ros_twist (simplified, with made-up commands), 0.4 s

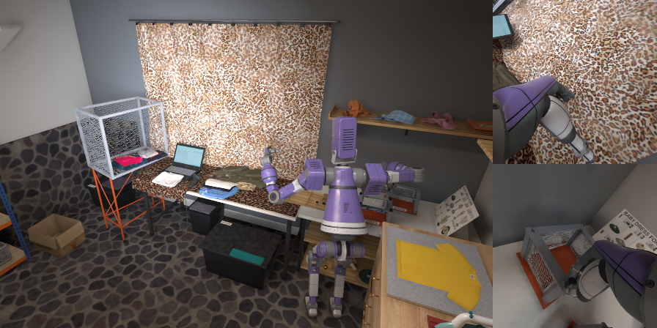R 406 -490 171, 0 1 -100, 7 -100 0, 10, tips 15 32 124, 24 58 126, 6 56 125, -10 43 56. L 559 411 423, 67 -74 -2, -74 -67 0, 96, tips 15 12 123, 21 -106 124, 4 -106 125, -13 -107 122. Base. Camera -1641 557 1340, 90 4 -43, 4 -100 1

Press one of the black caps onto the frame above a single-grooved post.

right_twist: {linear: {x: 0.000, y: -0.004, z: -0.002}, angular: {x: 0.00, y: 0.00, z: 0.00}}
right_gripper: {position: 0.000}
right_thumb: {thumb_x: -0.001, thumb_y: 0.003, thumb_z: -0.004}
right_index: {index_x: 0.000, index_y: 0.000, index_z: 0.000}
right_middle: {middle_x: 0.000, middle_y: 0.000, middle_z: 0.000}
right_ring: {ring_x: 0.000, ring_y: 0.000, ring_z: 0.000}
left_twist: {linear: {x: 0.000, y: 0.000, z: 0.000}, angular: {x: 0.00, y: 0.00, z: 0.00}}
left_gripper: {position: 0.096}
left_thumb: {thumb_x: 0.000, thumb_y: 0.000, thumb_z: 0.000}
left_index: {index_x: 0.000, index_y: 0.000, index_z: 0.000}
left_middle: {middle_x: 0.000, middle_y: 0.000, middle_z: 0.000}
left_ring: {ring_x: 0.000, ring_y: 0.000, ring_z: 0.000}
cmd_vel: {linear: {x: 0.000, y: 0.000}, angular: {z: 0.000}}
